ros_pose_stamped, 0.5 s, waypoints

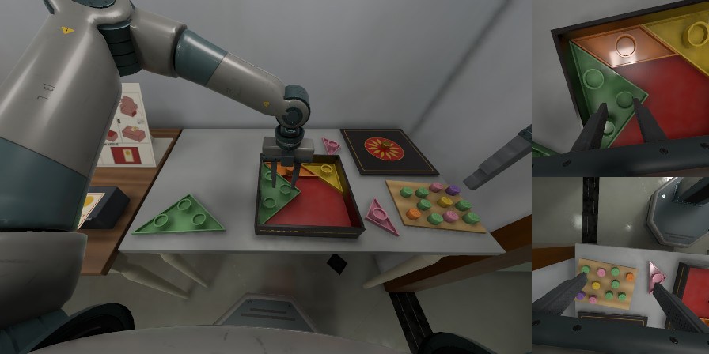R 392 -473 1009, 0 0 -100, 0 100 0, 128. L 496 -28 846, 0 0 -100, -2 -100 0, 49. Base. Camera 133 2 1290, 66 5 -75, 7 -100 0
right_pose: {position: {x: 0.3922, y: -0.4734, z: 1.0095}, orientation: {x: 0.000, y: -1.000, z: -0.001, w: 0.001}}
right_gripper: {position: 0.1280}
left_pose: {position: {x: 0.4956, y: -0.0281, z: 0.8457}, orientation: {x: -1.000, y: 0.008, z: 0.001, w: 0.001}}
left_gripper: {position: 0.0491}
base: {forward: 0.0000, left: 0.0000, turn_left: 0.000}

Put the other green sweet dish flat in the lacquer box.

right_pose: {position: {x: 0.3923, y: -0.4730, z: 1.0098}, orientation: {x: 0.000, y: -1.000, z: -0.001, w: 0.001}}
left_pose: {position: {x: 0.4697, y: 0.0821, z: 0.8833}, orientation: {x: -0.965, y: 0.262, z: -0.001, w: 0.000}}
left_gripper: {position: 0.0531}
base: {forward: 0.0000, left: 0.0001, turn_left: 0.000}
